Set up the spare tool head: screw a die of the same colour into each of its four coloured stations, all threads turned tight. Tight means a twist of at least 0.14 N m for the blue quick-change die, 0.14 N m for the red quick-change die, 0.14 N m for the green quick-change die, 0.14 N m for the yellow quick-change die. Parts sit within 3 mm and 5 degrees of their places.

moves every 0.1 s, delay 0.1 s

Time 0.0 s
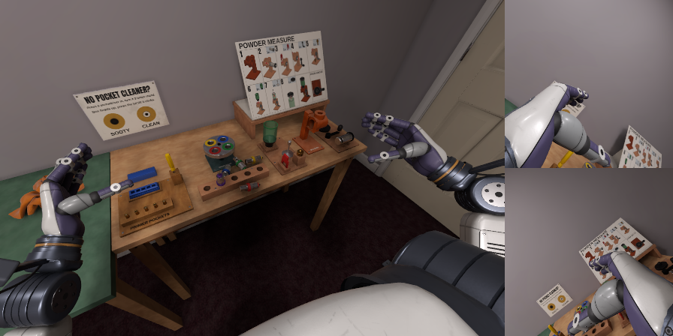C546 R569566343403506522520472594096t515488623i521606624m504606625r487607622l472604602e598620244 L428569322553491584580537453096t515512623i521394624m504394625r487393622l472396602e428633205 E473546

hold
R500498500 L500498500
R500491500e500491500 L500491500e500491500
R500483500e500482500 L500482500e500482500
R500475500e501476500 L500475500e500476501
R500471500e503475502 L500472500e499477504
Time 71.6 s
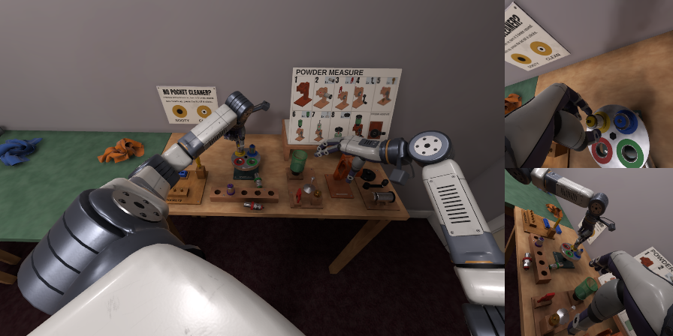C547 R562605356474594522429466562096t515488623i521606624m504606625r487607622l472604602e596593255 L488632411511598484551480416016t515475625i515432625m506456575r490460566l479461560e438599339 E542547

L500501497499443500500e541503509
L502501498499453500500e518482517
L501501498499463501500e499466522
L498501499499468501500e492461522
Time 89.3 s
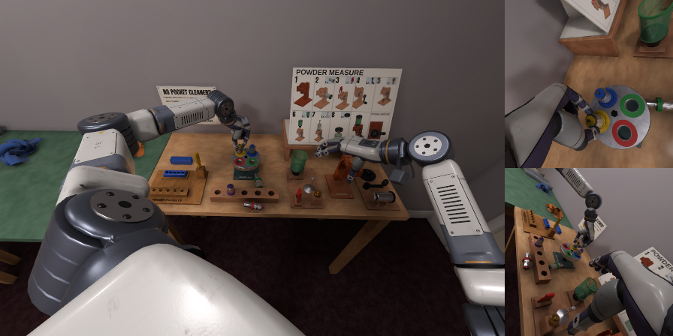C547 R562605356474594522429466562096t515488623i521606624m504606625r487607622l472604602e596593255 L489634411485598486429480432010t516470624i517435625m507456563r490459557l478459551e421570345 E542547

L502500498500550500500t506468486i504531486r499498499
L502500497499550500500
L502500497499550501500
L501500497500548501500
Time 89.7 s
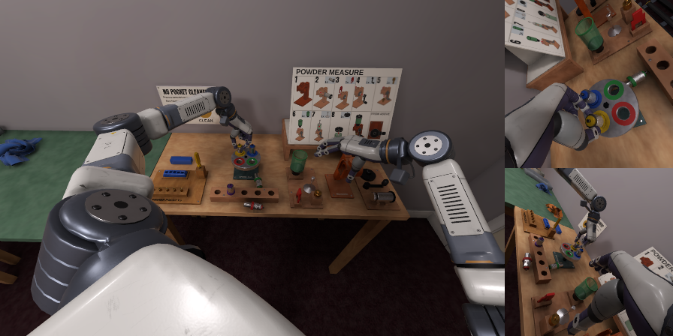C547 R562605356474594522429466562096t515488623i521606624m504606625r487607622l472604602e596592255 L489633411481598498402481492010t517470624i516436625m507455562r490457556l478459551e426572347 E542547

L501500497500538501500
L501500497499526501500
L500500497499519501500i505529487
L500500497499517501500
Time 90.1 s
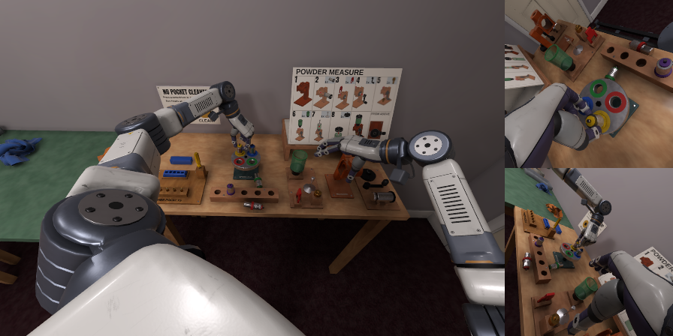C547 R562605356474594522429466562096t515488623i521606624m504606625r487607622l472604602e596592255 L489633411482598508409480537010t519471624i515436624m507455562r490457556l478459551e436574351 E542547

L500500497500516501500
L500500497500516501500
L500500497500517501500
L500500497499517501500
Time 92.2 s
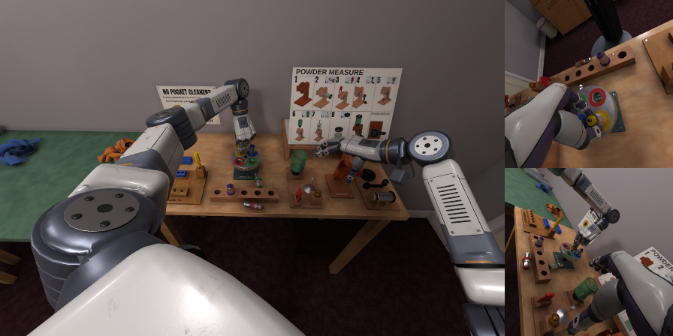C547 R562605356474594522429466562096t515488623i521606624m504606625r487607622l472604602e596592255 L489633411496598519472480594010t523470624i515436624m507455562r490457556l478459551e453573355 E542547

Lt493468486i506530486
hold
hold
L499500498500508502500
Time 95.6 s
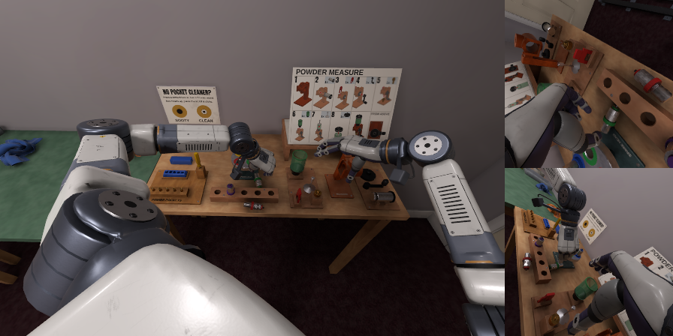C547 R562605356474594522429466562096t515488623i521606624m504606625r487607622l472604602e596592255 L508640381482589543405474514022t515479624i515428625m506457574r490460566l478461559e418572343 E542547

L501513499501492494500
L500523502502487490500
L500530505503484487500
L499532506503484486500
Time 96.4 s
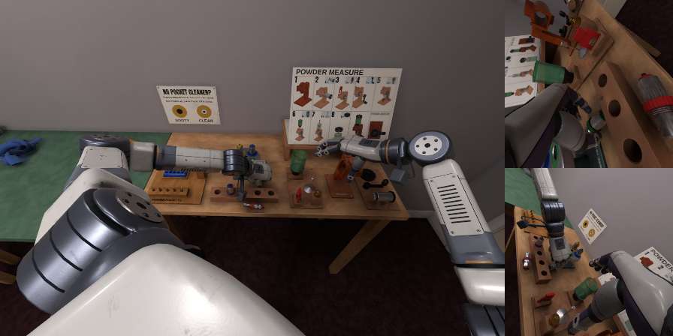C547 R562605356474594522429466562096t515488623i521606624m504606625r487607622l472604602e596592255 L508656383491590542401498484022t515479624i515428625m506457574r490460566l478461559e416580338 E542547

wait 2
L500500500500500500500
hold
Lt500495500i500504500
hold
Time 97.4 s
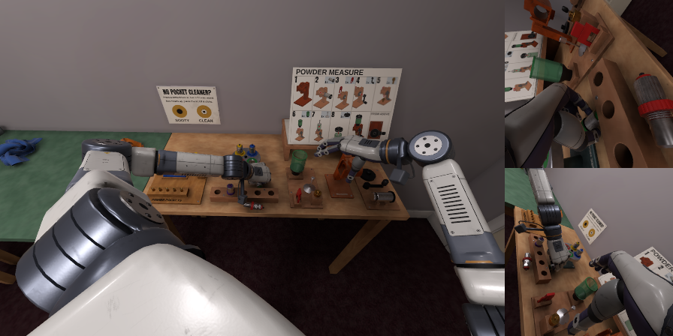C547 R562605356474594522429466562096t515488623i521606624m504606625r487607622l472604602e596592255 L508658383492590542402500482013t515473624i515432625m506457574r490460566l478461559e416582337 E542547

Lt500501500i500502500
Lt500494498i501507498m500500499r500500499
Lt501486496i502514496m500500497r500500497l501500498
Lt502480494i503519494
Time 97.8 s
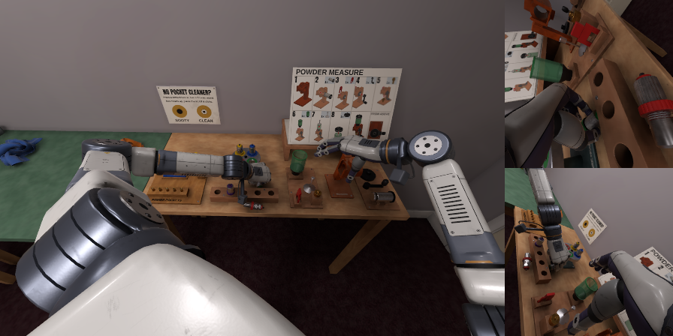C547 R562605356474594522429466562096t515488623i521606624m504606625r487607622l472604602e596592255 L508658383492590543402500482011t515472624i515435625m506457574r490460565l478461559e416582337 E542547

L501498501500499499500m500500497r500500497l501499497
L504495501500497499500t501481494m500500497r500500497
L507491502500494497500m500500497l500500498
L510487503499489494500m500500497r500500497l500500498
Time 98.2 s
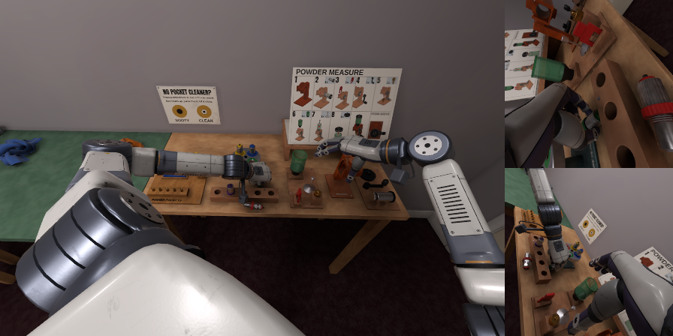C547 R562605356474594522429466562096t515488623i521606624m504606625r487607622l472604602e596593255 L509657383492590542402501479010t516471624i516436625m507456570r490460562l479460556e416582337 E542547

L512483503497483490500m500500497l500500498
L515479500495476485500e504514495
L516478497495470480500t502481494m500500497r500499497l500499498e504521490
L514478495495465476500
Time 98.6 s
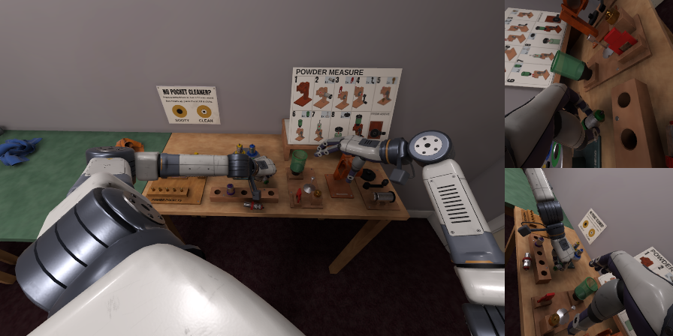C547 R562605356474594522429466562096t515488623i521606624m504606625r487607622l472604602e596592255 L514651384496593536412514454010t515471624i516436625m507456567r490460559l479460554e417586336 E542547

L509477493496462473500
L504476494497461471500m500499498r499499499l500499498
L499475495499460468500
L495475498502460467500e514546462
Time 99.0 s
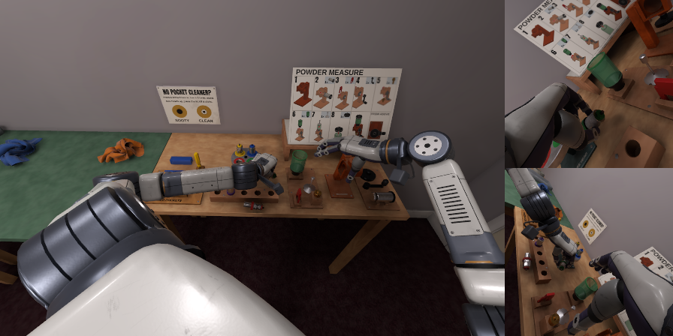C547 R562605356474594522429466562096t515488623i521606624m504606625r487607622l472604602e596593255 L518642382514593534456536418010t516471624i516436625m507456564r490459557l478458552e419599327 E542547

L491476500503461466500m500499499r500499499e519546459
L489477504504462465500e525543458
L486480507506463464500e530539458
L483482511508463463500e535535461
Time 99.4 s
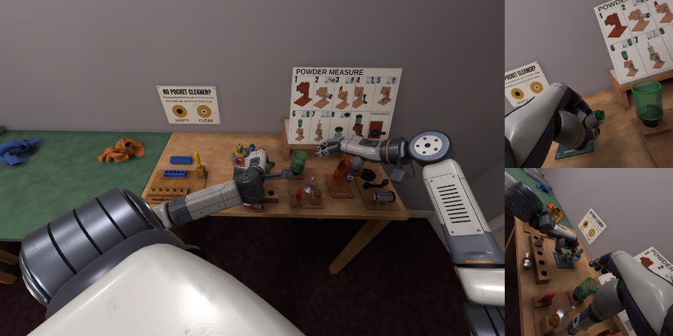C547 R562605356474594522429466562096t515488623i521606624m504606625r487607622l472604602e596593255 L515632383534580550523545414010t516471624i516436625m507455563r490458556l478458551e425617312 E542547

L481487514509465463500e538530465
L480492517509466464500e540525470
L480499517509469466500e540519476
L482504516509473469500e538514483
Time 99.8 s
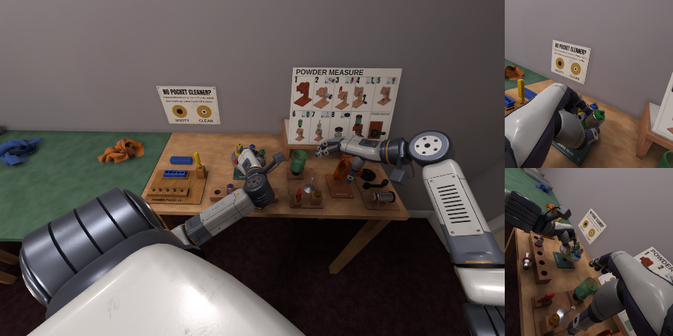C547 R562605356474594522429466562096t515488623i521606624m504606625r487607622l472604602e596593255 L507626390537553576578527444010t515471624i516436625m507455563r490458556l478458551e439629298 E542547

L486506513508478475500e531509489
L490505510506484481500
L494502506504490488500
hold
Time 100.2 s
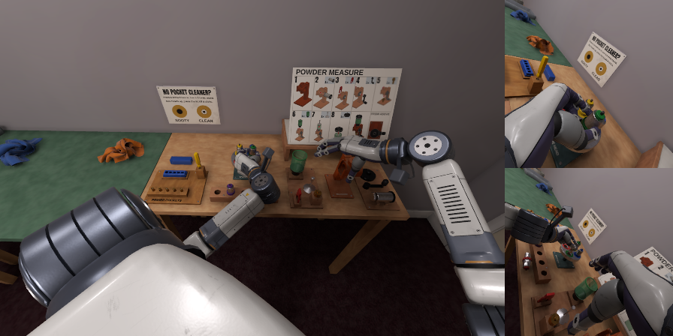C547 R562605356474594522429466562096t515488623i521606624m504606625r487607622l472604602e596593255 L501628395528534590595503469010t515470624i516436625m507455563r490458556l478458551e451633292 E542547

hold
L500499500t504481494r500499500
hold
L500500500
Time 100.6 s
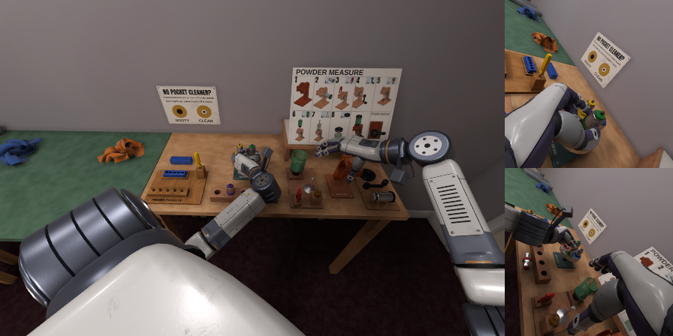C547 R562605356474594522429466562096t515488623i521606624m504606625r487607622l472604602e596593255 L501628396527533591596501472010t515470624i516436625m507455563r490457556l478458551e453633292 E542547

L500502500500500499500
L500504500
L500505499500500498500
L499505499501500498500
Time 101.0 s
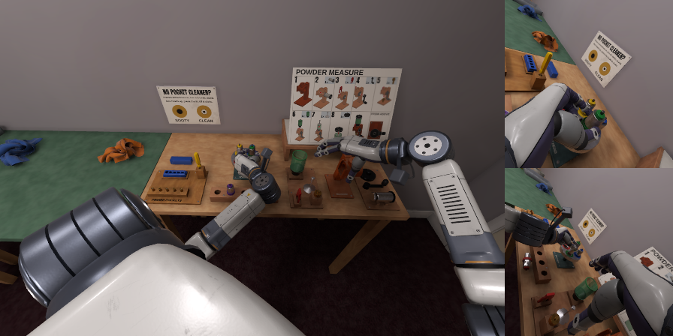C547 R562605356474594522429466562096t515488623i521606624m504606625r487607622l472604602e596593255 L501629396527533591596500472010t516470624i516436625m507455563r490457556l478458551e453633292 E542547

L499505499
L500505500
L500505500
L500505500
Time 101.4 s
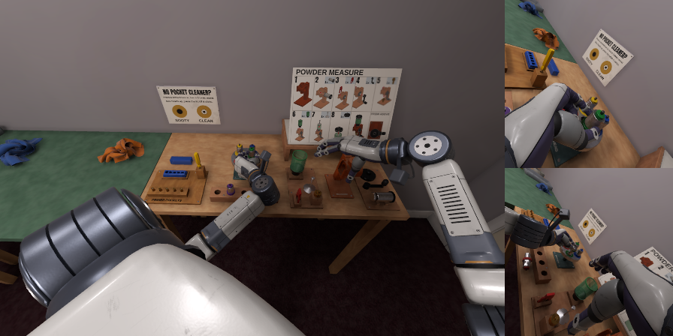C547 R562605356474594522429466562096t515488623i521606624m504606625r487607622l472604602e596593255 L501631396527532591596498472010t516470624i516436625m507455563r490457556l478458551e453634291 E542547

L500506499
L500506499
L500506499
L501506500
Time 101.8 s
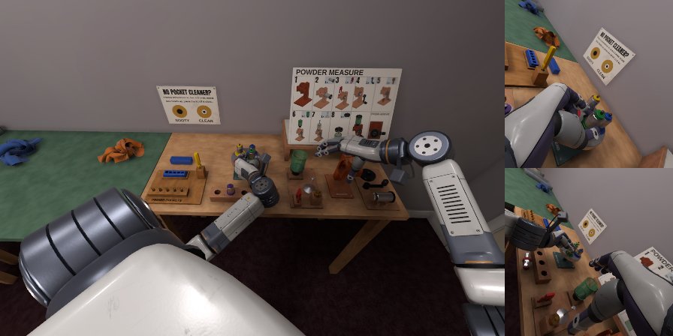C547 R562605356474594522429466562096t515488623i521606624m504606625r487607622l472604602e596593255 L501633396527531591596498472010t516470624i516435625m507455563r490457556l478458551e453634290 E542547

L501505500
L500505500
L500505500
L500505500
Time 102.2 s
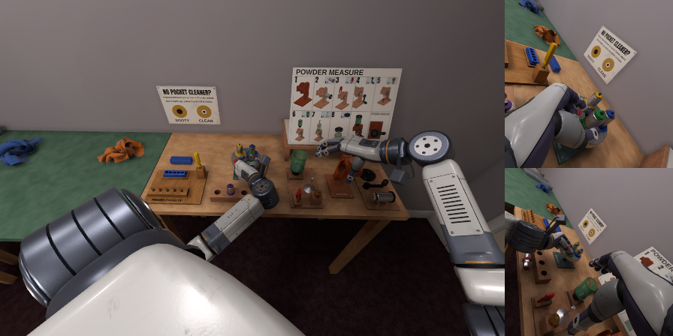C547 R562605356474594522429466562096t515488623i521606624m504606625r487607622l472604602e596593255 L501636396527531591596498472010t516470624i516435625m507455563r490457556l478458551e453634290 E542547

L500503499
hold
hold
L500499499
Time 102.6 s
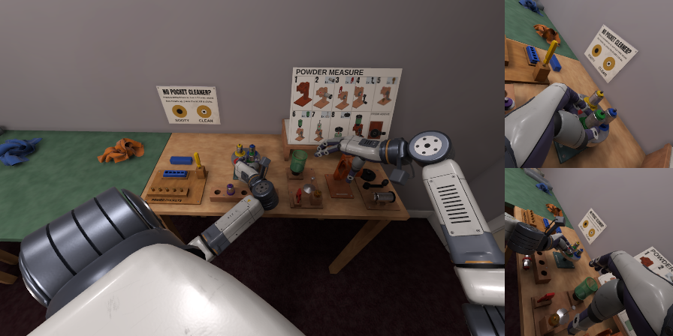C547 R562605356474594522429466562096t515488623i521606624m504606625r487607622l472604602e596593255 L501637396527532591596498472010t516470624i516435625m507455563r490457556l478458551e453634289 E542547

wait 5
Lt503487496i501513496
L500498498499500500500t501496499i500504499
L500495495496499501500t500501500i500499500
L500491492491496502500t500503500i501497500
L500484490481493503500t500505500i501496500e516498516
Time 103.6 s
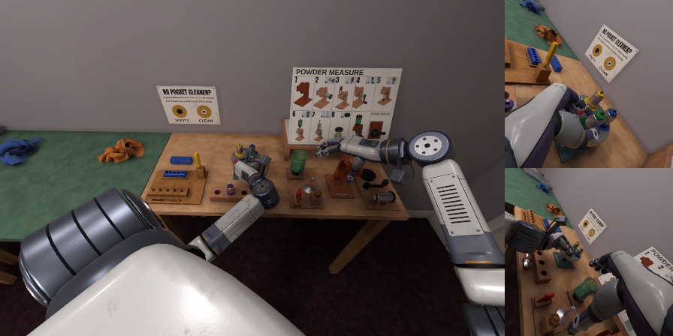C547 R562605356474594522429466562096t515488623i521606624m504606625r487607622l472604602e596593255 L501636395526535590596498473012t515471624i516434626m507455563r490457556l478458551e453634289 E542547

L501479492471491504500t500504500e527495530
L501477501461492504500t500503500i499498500m500501505r500502503l500502504e543489544
L501479512455493502500t500502500m500502507r500503504l500501503e555480554
L501483523453495499500m500502507r500502506l501502506e565468559
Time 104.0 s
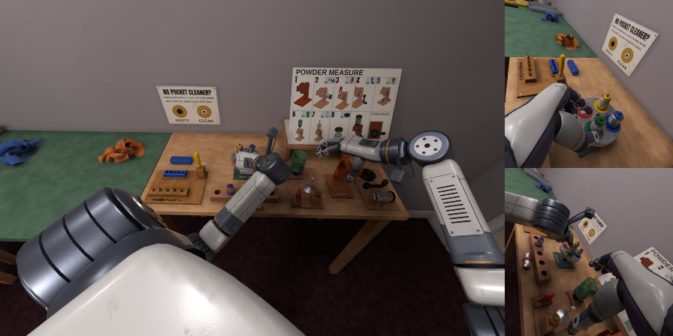C546 R562605356474594522429466562096t515488623i521606624m504606625r487607622l472604602e596593255 L500629393515570570599494485017t515475624i516430625m507455565r490458558l478459553e464632299 E542547

L501490529453496497500m500500506r500501503l501500503e584457548
L501502523457498496500m500500505r500500502l500500503e586453532
L503513512463500496500m500500502r500500502l500500502e570453522
L502515500474501497500m500500502e542469511
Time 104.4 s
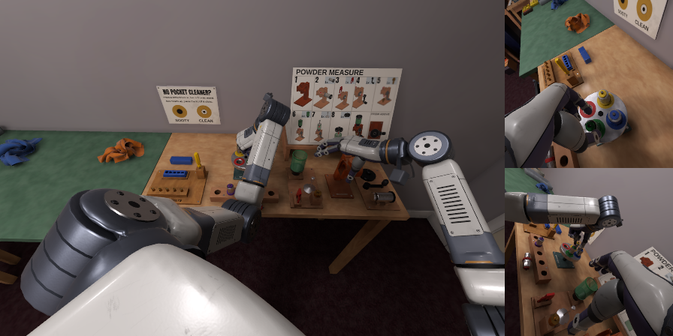C547 R562605356474594522429466562096t515488623i521606624m504606625r487607622l472604602e596593255 L500628400517597518599483497018t515476624i515430625m507457573r490460562l478460557e493617317 E542547

L500512493486501498500r500500502e522485501
L498507493494500499500r500500502l500500501
Lr500500502
Lr500500502
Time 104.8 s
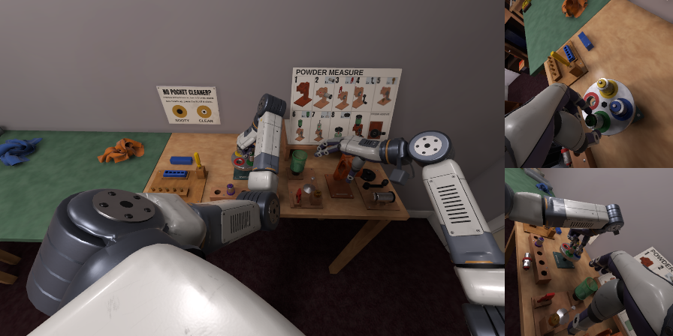C546 R562605356474594522429466562096t515488623i521606624m504606625r487607622l472604602e596593255 L501632397520598499598480499018t515476624i515430625m507457574r490460565l478460558e505609320 E542547

Ll501501501
hold
L500500500
Lt500496500i500505500
L500500500500501500500
Li500505500
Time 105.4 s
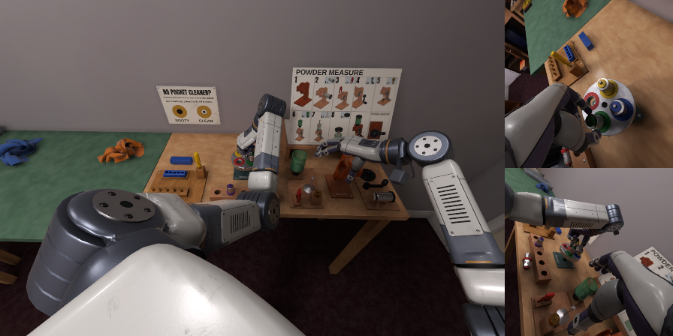C546 R562605356474594522429466562096t515488623i521606624m504606625r487607622l472604602e596593255 L501632397520598499598480499017t515476624i515431625m507457574r490460566l479461560e505609320 E542547

L500500500500502500500t500497501i500501500
Lt500497500i500505499
L500500500500502500500t500491498i501511497m500500498r500500497l500500498
L500500500500504500500t501485495i502517494m500500497
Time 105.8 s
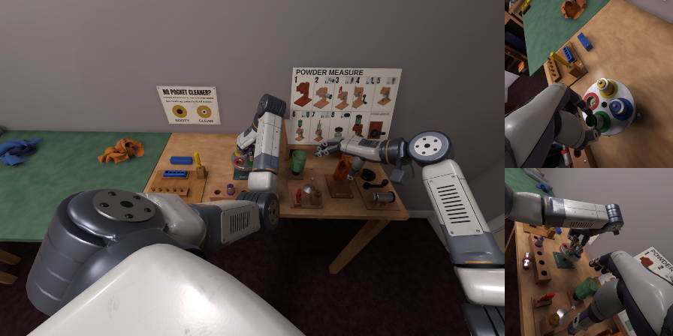C547 R562605356474594522429466562096t515488623i521606624m504606625r487607622l472604602e596593255 L501632397520598499598480497013t515473625i515434626m507457574r490460566l479461560e505609320 E542547

L500500501500518500500t501485495i503517494m500500497r500500497l501500497
L500500501500535500500t501483495i503518495m500500497r500500497l501499497
L501500502500549500500m500500497r500500497
L501500502500556499500m500500497r500500497l500500498
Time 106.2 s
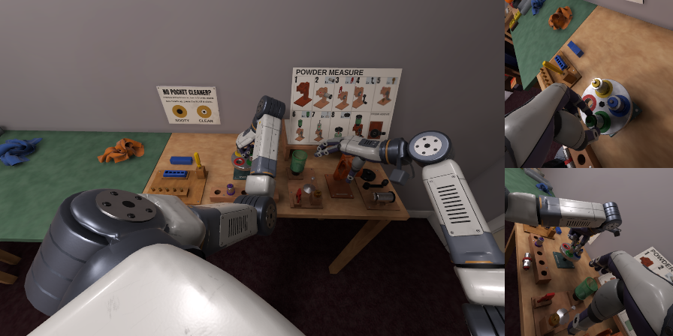C547 R562605356474594522429466562096t515488623i521606624m504606625r487607622l472604602e596593255 L501632397519598494595480475011t516472624i515436625m507456571r490460563l479461557e502612318 E542547

L502500502500559499500m500500497r500500497l500500498e469521492
L503500501500559500500
L503500501500559500500t500484495i503518494m500500497r500499497l500499498
L503500500500559499500e452510508
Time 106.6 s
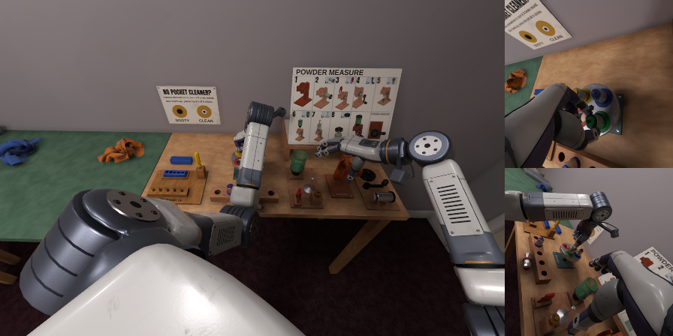C547 R562605356474594522429466562096t515488623i521606624m504606625r487607622l472604602e596593255 L501632398509598482549480415011t516471624i515435626m507456567r490460559l479460554e491620315 E542547

L503500500500558499500m500500497l500499498e440505515
L503500499500559499500
L503500498499559499500m500499498r499499499l500499499
L503500497499559499500
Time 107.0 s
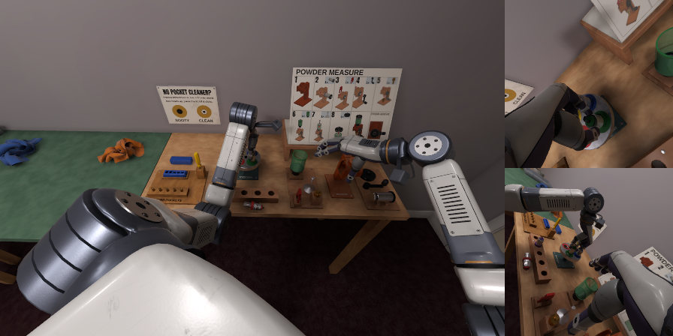C547 R562605356474594522429466562096t515488623i521606624m504606625r487607622l472604602e596593255 L501632398493598481473480406011t515471624i515435625m507456564r490459557l479459552e472622319 E542547

L502500497499559500500
L502500496499559499500r500498499
L501500496499559499500
L501500496499559500500e484475526
